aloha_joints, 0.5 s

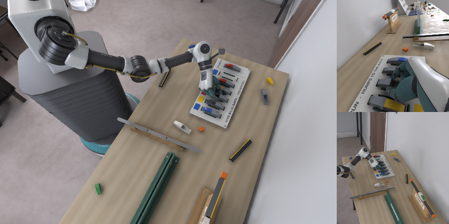R joints 50 3 49 -55 -97 151, 603 -430 32, 44 -57 -70, -79 -62 1, 8, tips 15 32 124, 15 65 125, 7 44 63, -10 42 56, -22 42 51. Torso joints 241. Base. Camera 222 -798 825, 14 43 -89, 92 -38 -4
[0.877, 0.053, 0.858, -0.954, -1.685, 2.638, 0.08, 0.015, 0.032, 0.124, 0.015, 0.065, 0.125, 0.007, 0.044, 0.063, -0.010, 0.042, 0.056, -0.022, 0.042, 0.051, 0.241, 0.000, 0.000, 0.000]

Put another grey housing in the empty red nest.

[0.873, 0.052, 0.857, -0.959, -1.680, 2.646, 0.00, 0.016, 0.040, 0.122, 0.017, 0.055, 0.123, 0.007, 0.044, 0.062, -0.010, 0.043, 0.056, -0.022, 0.042, 0.051, 0.241, 0.000, 0.000, 0.000]
